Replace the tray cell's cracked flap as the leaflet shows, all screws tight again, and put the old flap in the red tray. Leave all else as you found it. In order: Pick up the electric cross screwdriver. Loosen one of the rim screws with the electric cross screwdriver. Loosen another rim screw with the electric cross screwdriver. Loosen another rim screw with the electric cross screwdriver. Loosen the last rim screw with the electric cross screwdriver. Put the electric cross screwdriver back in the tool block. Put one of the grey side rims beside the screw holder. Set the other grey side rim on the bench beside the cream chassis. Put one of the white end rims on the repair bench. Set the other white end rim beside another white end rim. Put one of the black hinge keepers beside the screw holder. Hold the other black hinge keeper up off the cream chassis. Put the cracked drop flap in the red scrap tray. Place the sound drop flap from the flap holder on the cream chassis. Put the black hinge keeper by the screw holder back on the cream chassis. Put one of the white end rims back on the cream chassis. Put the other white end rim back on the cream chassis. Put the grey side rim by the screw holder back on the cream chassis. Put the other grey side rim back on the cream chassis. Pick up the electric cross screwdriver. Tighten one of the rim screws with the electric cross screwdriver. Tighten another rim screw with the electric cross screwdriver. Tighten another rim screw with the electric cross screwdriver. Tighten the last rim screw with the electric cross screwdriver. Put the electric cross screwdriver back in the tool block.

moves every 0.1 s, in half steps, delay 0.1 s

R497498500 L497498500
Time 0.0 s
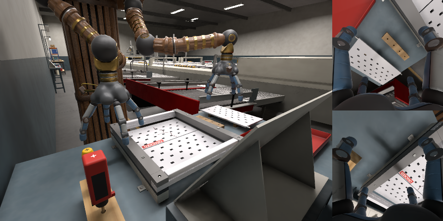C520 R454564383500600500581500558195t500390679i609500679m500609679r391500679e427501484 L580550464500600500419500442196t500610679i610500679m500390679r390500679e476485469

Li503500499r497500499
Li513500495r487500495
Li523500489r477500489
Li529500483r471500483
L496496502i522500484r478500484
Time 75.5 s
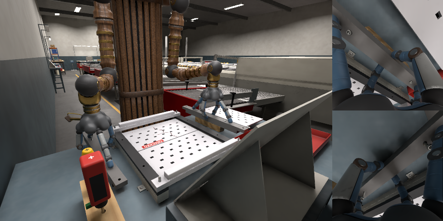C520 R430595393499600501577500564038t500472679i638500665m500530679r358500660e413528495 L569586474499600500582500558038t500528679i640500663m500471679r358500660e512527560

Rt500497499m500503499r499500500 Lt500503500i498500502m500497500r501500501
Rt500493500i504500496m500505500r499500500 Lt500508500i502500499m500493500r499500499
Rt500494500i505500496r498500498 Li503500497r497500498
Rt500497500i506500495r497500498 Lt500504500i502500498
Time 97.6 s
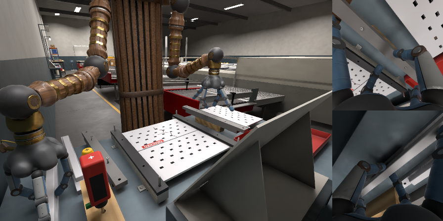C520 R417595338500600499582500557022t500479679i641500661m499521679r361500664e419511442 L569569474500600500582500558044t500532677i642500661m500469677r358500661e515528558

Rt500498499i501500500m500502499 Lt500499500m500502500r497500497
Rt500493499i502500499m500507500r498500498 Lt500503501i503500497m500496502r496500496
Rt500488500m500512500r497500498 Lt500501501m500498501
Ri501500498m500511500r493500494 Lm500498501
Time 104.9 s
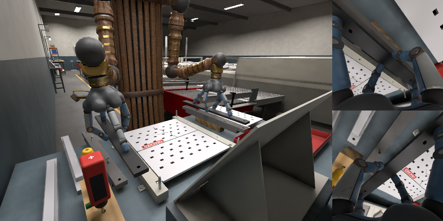C520 R455566377509599506582489557034t500474678i635500666m500527678r366500666e424523470 L569576474490599493581512557034t500529678i635500666m500475678r366500666e512527559

L499524502
L500516504
L500506504
hold
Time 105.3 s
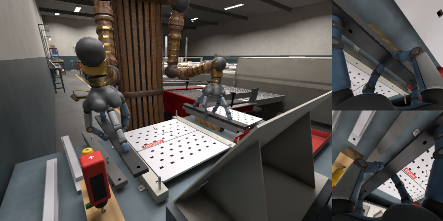C520 R455566377509599506582489557034t500474678i635500666m500527678r366500666e424523470 L569581474491599493581512557034t500529678i635500666m500475678r366500666e512527560

hold
L499502502t500480489i494500504m500529482r506500504
Lt500491496i497500502m500514493r503500502
L499502502t500501500i499500500m500500501r501500500
Lt500501500i499500500m500499500r501500500
Lt500501500i499500501m500499500r500500501
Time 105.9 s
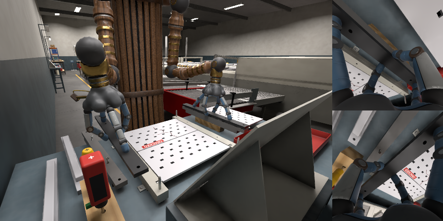C520 R455566377509599506582489557034t500474678i635500666m500527678r366500666e424523470 L569581474491599493581511557038t500531678i636500665m500474679r365500665e512527560

Lt500501499m500498499r501500501
Lr501500501
Lt500501499r501500500
Lt500501500r502500501
L499488502t500500501
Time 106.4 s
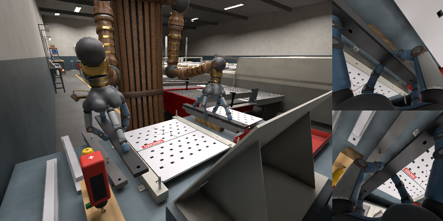C520 R455566377509599506582489557034t500474678i635500666m500527678r366500666e424523470 L569581474491599493581511557041t500532677i636500665m500472678r364500665e512527560

L499470502t500498500
L495462497500496500500t500498500i502500499m500498500r498500499
L490462489500492500500t500499500i506500495m500496500r493500495
L479470473503484499500t500501501i508500494r492500494
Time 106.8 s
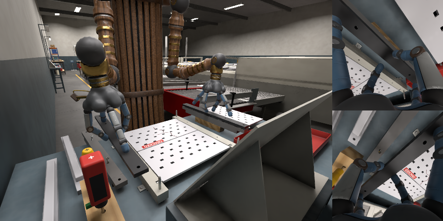C520 R455566377509599506582489557034t500474678i635500666m500527678r366500666e424523470 L568574473491599493579511560041t500531678i638500664m500470678r363500664e513527559

L468482460503474499500i507500494m500498501r492500494
L460492450503468499500i505500496
L456496445502464501500r497500498
L456498445502464501500i501500499
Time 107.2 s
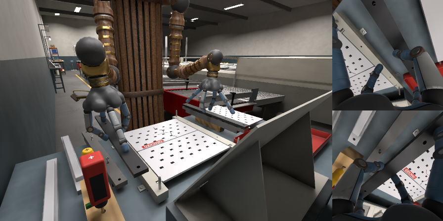C520 R455566377509599506582489557034t500474678i635500666m500527678r366500666e424523470 L560571462493600494562509578044t500532679i645500658m500468679r355500658e516528555

L456500445503464499500r500500499
L456500445503464499500i501500499
L456498445500464500500i503500497r499500499
L456498445500466500500r495500496
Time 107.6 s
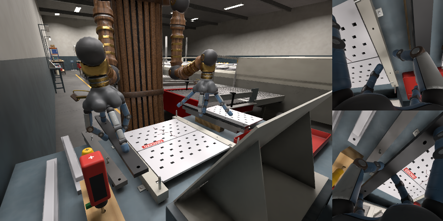C520 R455566377509599506582489557034t500474678i635500666m500527678r366500666e424523470 L550572449496600495538506592044t500532679i644500660m500468679r358500661e520528548

L456498445502466501500r495500496
L456498445502464501500
L456498445500464500500
L456498445500464500500
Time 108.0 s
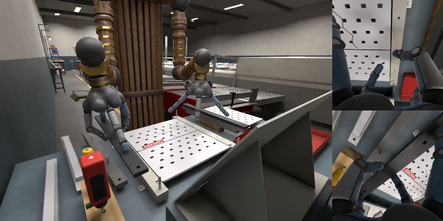C520 R455566377509599506582489557034t500474678i635500666m500527678r366500666e424523470 L540572436498600496511504599044t500532679i644500660m500468679r355500658e526528539

L456498445502464501500
L456498445502464501500
L456498445500464500500
L454498448497464501500
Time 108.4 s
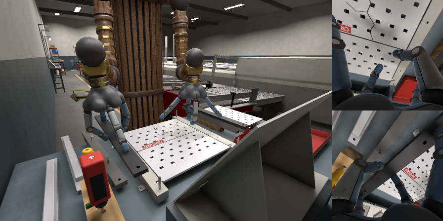C520 R455566377509599506582489557034t500474678i635500666m500527678r366500666e424523470 L531572423500600498482502598044t500532679i643500660m500468679r355500659e531525527

L451498454497464501500
L444500466494466499500
L438500478489468495500
L432502500484472492500
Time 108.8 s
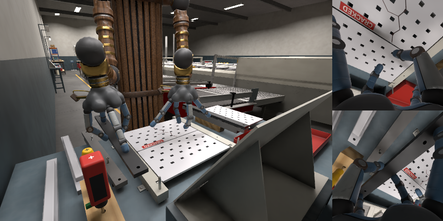C520 R455566376509599506582489557034t500474678i635500666m500527678r366500666e424523470 L518572414503600494456507589044t500532679i643500660m500468679r355500659e531524520

R501496503 L426504525478478489500
L428508549474484484500
L436508566471492482500
L440508578471498482500
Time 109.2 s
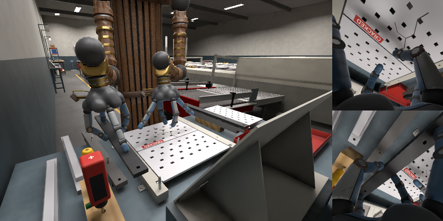C520 R455566377509599506582489557034t500474678i635500666m500527678r366500666e424523470 L501574425517595475447530579044t500532679i643500660m500468679r355500659e522527536

L444508583471500482500
L446508584470500479500e457498628
L446508584471500478500
L444512583472500481500
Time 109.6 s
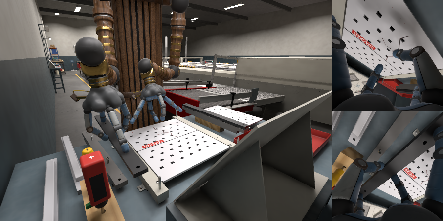C520 R455566377509599506582489557034t500474678i635500666m500527678r366500666e424523470 L491575440529586458452551571044t500532679i643500660m500468679r355500659e513527564

L445516581472500481500
L453530572475500483500
L463548557481498486500
L478560536486498492500
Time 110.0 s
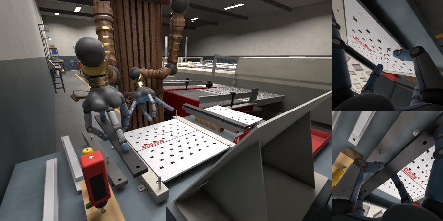C520 R455566377509599506582489557034t500474678i635500666m500527678r366500666e424523470 L480581454539573444458568560044t500532679i643500660m500468679r355500659e511524580

L492564516493500496500
L507550497
L515528483
L519512477
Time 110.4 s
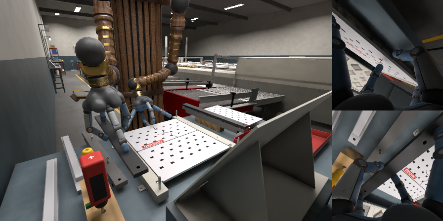C520 R455566376509599506582489557034t500474678i635500666m500527678r366500666e424523470 L481592454541570442460571558044t500532679i643500660m500468679r355500659e511524578

L519504477
Ri492500505m499469482r508500505 L513500487
hold
L501500503
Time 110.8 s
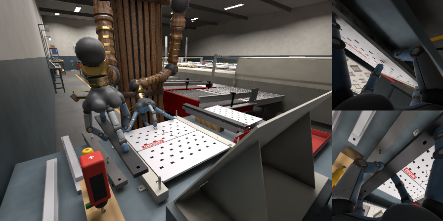C520 R455566376509599506582489557034t500474678i635501666m500527678r366500667e424523470 L483593450541571442459571558044t500532679i643500660m500468679r355500659e512525576

hold
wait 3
L503498502
hold
hold
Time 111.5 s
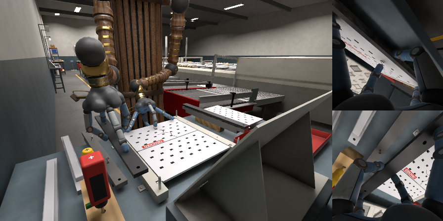C520 R455566376509599506582489557034t500474678i634501666m500527678r366500667e424523470 L484593450541571442459571558044t500532679i643500660m500468679r355500659e512525577

Lt500499500i503500498m500502500
Lt500496500m500505500
Lt500496500m500506500
Lt500496500m500506500
Lt500496500m500506499
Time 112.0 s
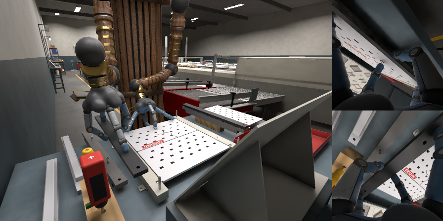C520 R455566376509599506582489557034t500474678i634501666m500527678r366500667e424523470 L484593450541571442459571558036t500528679i645500658m500473679r355500659e512525577

Lt500496500m500506499
Lt500496500m500505500
Lt500495500m500504500
Lt500501500m500505500
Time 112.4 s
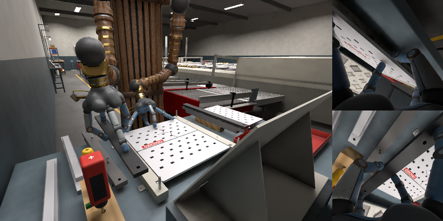C520 R455566376509599506582489557034t500474678i634501666m500527678r366500667e424523470 L484593450541571442459571558024t500523679i646500657m500480679r355500659e512525577

Lt500501500m500505500
Lm500505500
Lm500505500
L501500503t500498499m500503498
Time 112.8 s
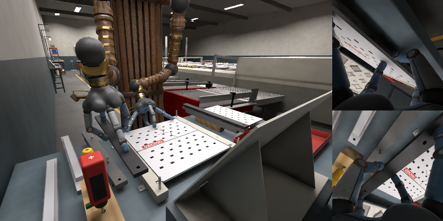C520 R455566376509599506582489557034t500474678i634501666m500527678r366500667e424523470 L484593450541571442459571558021t500525679i646500657m500485680r355500659e512525577

Lt500494497i497500503m500508495r501500500
Li495500505r502500501
Lt500494497i494500505r502500501
Li496500503m500510495r499500499
L501494503t500493497i498500502m500511494r498501499
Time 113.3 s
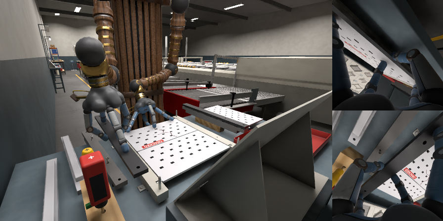C520 R455566376509599506582489557034t500474678i634501666m500527678r366500667e424523470 L484593450541570442460571558019t500523678i640500662m500485679r362499664e512525577

L500484504i495500503m500512493r498501499
L498482508t500491496i495500504r499500499
L494486513t500490495
L492492516t500489494i495500503m500509495r501500500
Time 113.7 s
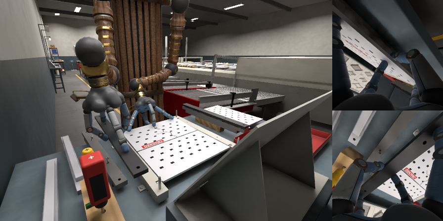C520 R455566376509599506582489557034t500474678i634501666m500527678r366500667e424523470 L483590451541570442460571558014t500522678i637499665m500489676r362500664e512524578

L489496519t500489494i496501503m500509495
L490500517t500489494i496501503m500510495r500501500
L492506514t500488493i494501504m500511494
L496506510t500487492i496501503r499501499
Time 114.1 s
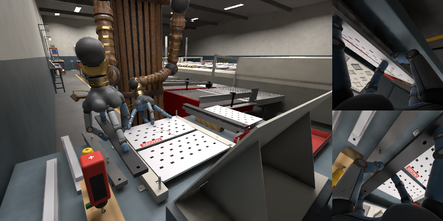C520 R455566377509599506582489557034t500474678i634501666m500527678r366500667e424523470 L481590454541570442460571557013t500522678i634499667m500490676r365499667e511524579

Lt500485492i496501503m500512493r500501500
L500502504t500485491i495501503m500513492
Lt500484491i497501502m499514491r500501500
Lt500485492m500514492r502501501
Lt500493497i499501501m500506497r500501500
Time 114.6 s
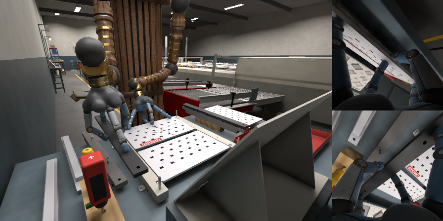C520 R455566376509599506582489557034t500474678i634501666m500527678r366500667e424523470 L481591455541569441460572557012t500522678i634499667m500490676r365499667e511524580

L499502506t500501500i500500501m500499500r499500500
L498500508t500501500
L496500510t500502500i500501500m500498500
L491496518t500502500i501501500m500498500r501501501
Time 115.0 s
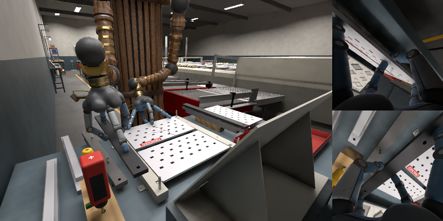C520 R455566376509599506582489557034t500474678i634501666m500527678r366500667e424523470 L480591455541570442460571557015t500523679i634497668m500489676r365498667e511524580

L482492529t500504499i503501498m500496500e507498507
L484480526t500509500i504502497m500485502r497501497e519502500
L492464514t500514500i508502493m500479502r492501493e517502496
L504458498507500504500t500517501i507501494m500476502r495501496
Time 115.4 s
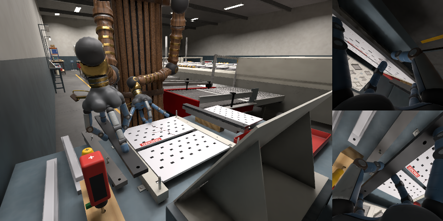C520 R455566377509599506582489557034t500474678i634501666m500527678r366500667e424523470 L477586460540571442460571558038t500533678i637499665m500476677r365499667e514524581

L514460485514500508500t500518500i508501493m500477501r494500495
L518470478514500511500t500518500m500479501r495500496
L515482479514500511500t500517500m500480501r495500496
L513492482514500508500t500517500m500481500r495500496
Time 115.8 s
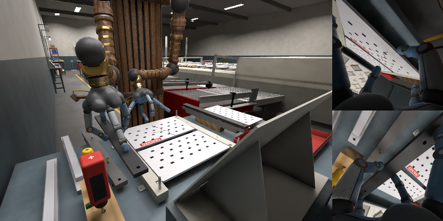C520 R455566376509599506582489557034t500474678i634501666m500527678r366500667e424523470 L480580456534579450455561565088t500557679i645500659m500449679r360500663e513524578

L513496487514500508500t500517500i501500499m500481500r495500496
L512498488511498509500t500517500m500482500r495500496
L510498487511498509500t500517500m500482500
L509498489512500507500t500517500m500482500
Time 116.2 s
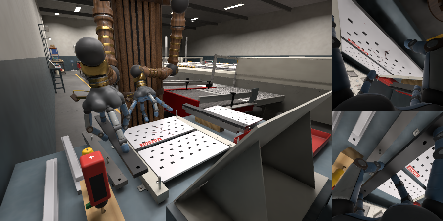C520 R455566376509599506582489557034t500474678i634501666m500527678r366500667e424523470 L481580453530585457451553570128t500576679i645500658m500429679r356500659e513525573

L511500490512500507500t500516500m500482500
L511500490511500509500t500517500m500482500
L510498487511500509500t500515500m500482499
L512500488512500507500t500512500m500482499
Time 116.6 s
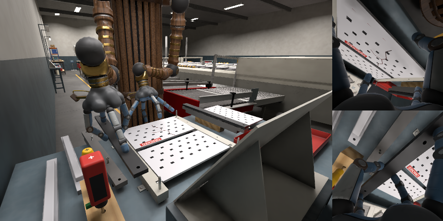C520 R455566376509599506582489557034t500474678i634501666m500527678r366500667e424523470 L483580451524590465448543574173t500598679i646500658m500406680r354500658e513527568

L511500490511500509500t500507500m500487499
L509500489511500509500t500505500
L509500489511500509500t500504499
L509500489512500507500t500501500
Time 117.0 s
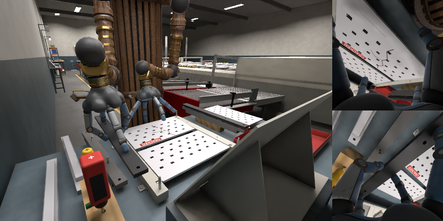C520 R455566376509599506582489557034t500474678i634501666m500527678r366500667e424523470 L485581448519594473446533577196t500609679i646500658m500390678r354500658e514527561

L511500490512500507500
L511500490509500508500
L511500490511500509500
L509500489511500509500
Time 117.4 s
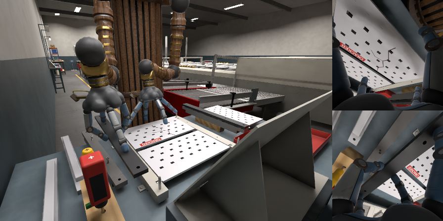C520 R455566376509599506582489557034t500474678i634501666m500527678r366500667e424523470 L487581446513597481445523580196t500610679i646500658m500390678r354500658e515528555

L509500489512500507500
L511500490512500507500
L512500488511500509500
L509500489511500509500
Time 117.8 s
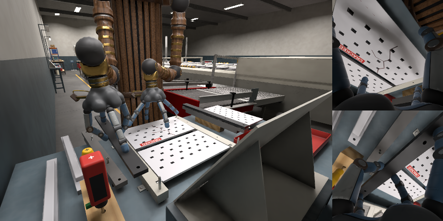C520 R455566376509599506582489557034t500474678i634501666m500527678r366500667e424523470 L489582443507599490443513581196t500610679i646500658m500390678r354500658e518528547

L511500490512500507500
L512500488512500507500
Ri492499505m500469481r508500505 L509500489511500509500
L510500492509498508500
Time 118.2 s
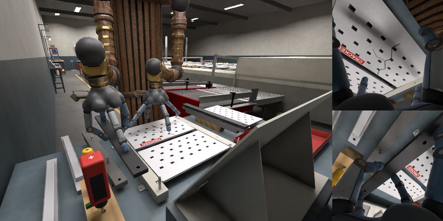C520 R455566376509599506582489557034t500474678i634501666m500527678r366500667e424523470 L491582440501600498443502582196t500610679i646500658m500390678r354500658e521528539

L510500492507500507500
L506498494506500506500
hold
L501498503500500500500
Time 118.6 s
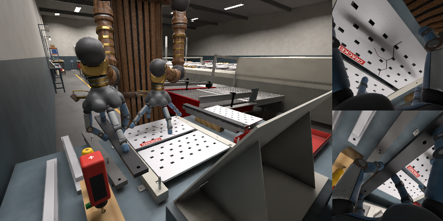C520 R455566376509599506582489557034t500474678i634500666m500527678r366500667e424523470 L492582438497600504443495582196t500610679i646500658m500390678r354500658e523527535

hold
L501500503
L501512503
L501526503
